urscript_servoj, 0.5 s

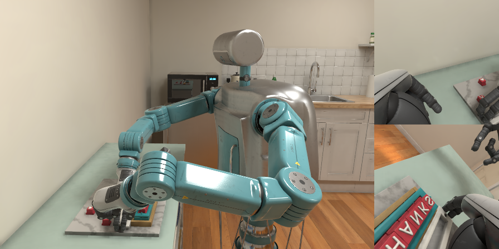R joints 87 -4 -87 65 76 -50 -6, 522 164 19, 7 -2 -100, 27 96 0, 96, tips 15 -26 115, 21 119 115, 4 120 116. L joints 55 62 -26 82 103 -74 1, 544 358 131, -16 -56 -82, -96 28 0, 16, tips 15 -25 125, 15 -69 126, 7 -43 74. Torso joints 252. Base. Camera 548 998 490, -24 -94 -23, -97 24 1
servoj([1.5121, -0.0780, -1.5267, 1.1413, 1.3233, -0.8785, -0.1014]) # right
rq_move(0) # right
set_thumb([0.015, -0.026, 0.115]) # right
set_index([0.021, 0.119, 0.115]) # right
set_middle([0.004, 0.120, 0.116]) # right
servoj([0.9517, 1.0853, -0.4583, 1.4237, 1.7996, -1.2847, 0.0168]) # left
rq_move(213) # left
set_thumb([0.015, -0.025, 0.125]) # left
set_index([0.015, -0.069, 0.126]) # left
set_middle([0.007, -0.043, 0.074]) # left
set_torso([0.252])
set_base([0.000, 0.000, 0.0000])

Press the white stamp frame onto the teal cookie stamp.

servoj([1.6027, -0.0232, -1.5097, 1.3053, 1.3356, -0.9448, 0.0143]) # right
set_thumb([0.016, -0.015, 0.120]) # right
set_index([0.021, 0.111, 0.119]) # right
set_middle([0.004, 0.117, 0.117]) # right
set_thumb([0.015, -0.026, 0.125]) # left
